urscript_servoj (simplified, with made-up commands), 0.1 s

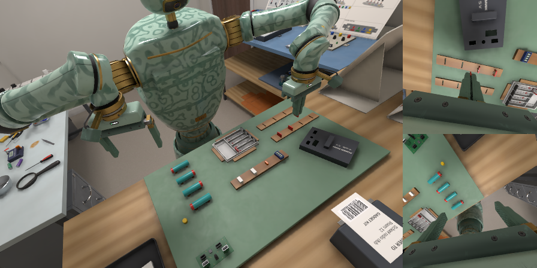R joints 132 65 -94 123 -113 127 -143, 410 -284 199, -1 0 -100, -38 -93 0, 110. L joints 116 49 -99 113 130 -105 95, 489 217 89, 1 0 -100, -1 -100 0, 2. Torso joints 211. Base. Camera 822 -239 533, -69 23 -68, 48 86 -20
right: servoj([2.3089, 1.1363, -1.6432, 2.1471, -1.9677, 2.2180, -2.4969])
right: rq_move(0)
left: servoj([2.0161, 0.8635, -1.7225, 1.9681, 2.2604, -1.8306, 1.6635])
left: rq_move(251)
set_torso([0.211])
set_base([0.000, 0.000, 0.0000])

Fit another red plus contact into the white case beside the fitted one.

left: servoj([2.0482, 0.7432, -1.7278, 1.9820, 2.2885, -1.8082, 1.7815])
left: rq_move(255)
